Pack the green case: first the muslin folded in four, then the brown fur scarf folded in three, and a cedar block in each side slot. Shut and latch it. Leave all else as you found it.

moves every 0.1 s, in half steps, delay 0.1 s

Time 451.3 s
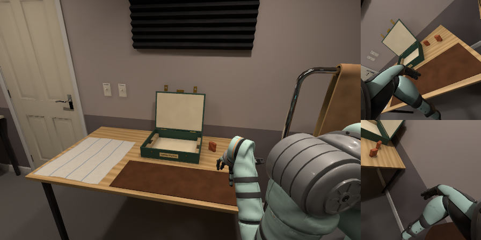C521 R716592461500600500480500598081t513490603i518589604m503590605e728571370 L546616392500600500520500402081t513510603i518411604m503410605e550620314

R498496496 L499498498
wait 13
R508498499500496496500
R519500498502490490500
R535504496503484486500
R549506496504480479500
R557508497504476474500
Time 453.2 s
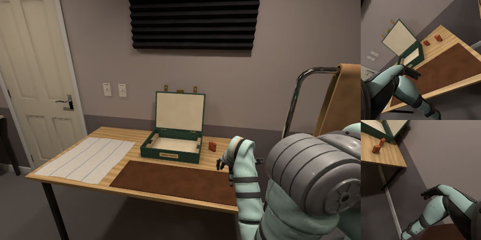C521 R721593462506600501473501596081t513490603i518589604m503590605e728571370 L546616392500600500520500402081t513510603i518411604m503410605e550620314

R559510496504474474500
R557510495504474474500
R552508495503476477500
R540504496503484481500
R524502496502490488500
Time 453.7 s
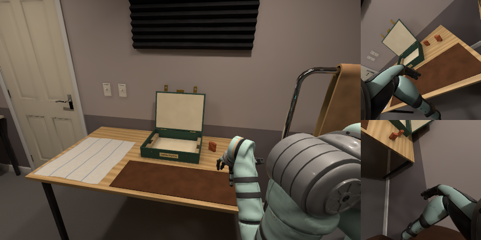C521 R738597462528596509452506587081t513490603i518589604m503590605e729570369 L546616392500600500520500402081t513510603i518411604m503410605e550620314

R512498497499494494500
hold
hold
hold
hold
hold
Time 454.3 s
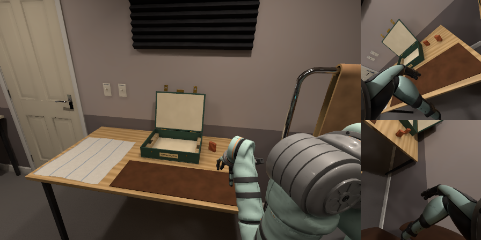C521 R742597462533594511448508585081t513490603i518589604m503590605e729570369 L546616392500600500520500402081t513510603i518411604m503410605e550620314

R496494495
R496492495
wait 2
R498496496
hold
B500504496
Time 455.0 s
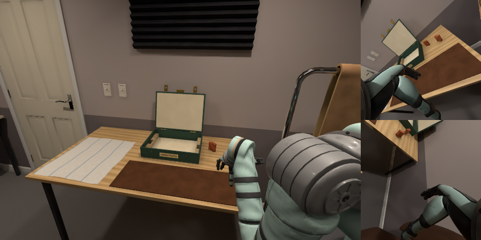C521 R741597461533594511448508585081t513490603i518589604m503590605e729569369 L546616392500600500520500402081t513510603i518411604m503410605e550620314

B500513486
L494498496 B501524474
B501534463
B501544452
B502552444
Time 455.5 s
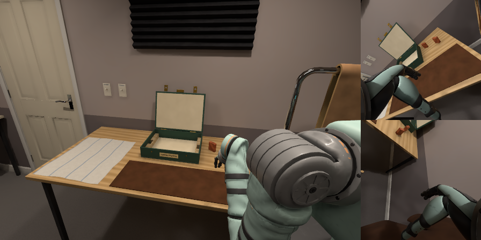C521 R743597447533594508456508589081t513490603i518589604m503590605e723569358 L542616396500600500511500401081t513510603i518411604m503410605e540620317

L495498498 B504558437
B504562432
B504564430
B504564430
B504562432
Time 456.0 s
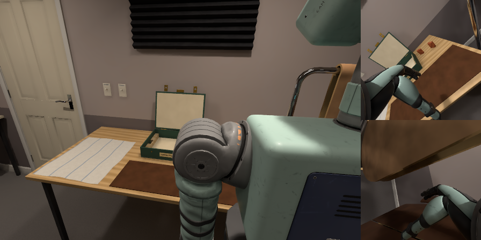C521 R738597406534594499480508598081t513490603i518589604m503590605e698569327 L530616408500600500485500401081t513510603i518411604m503410605e511620331

B503558437
B502552444
B502544453
B502535462
R506502499500500500500 B501524473
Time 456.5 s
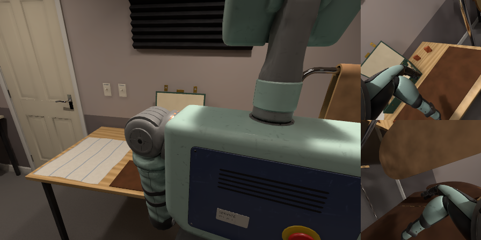C521 R725596374534594492501508600081t513490603i518589604m503590605e669570304 L523616421500600500464500407081t513510603i518411604m503410605e488620351

B500512486
B500505496
B499505500
B498509501
B498515500
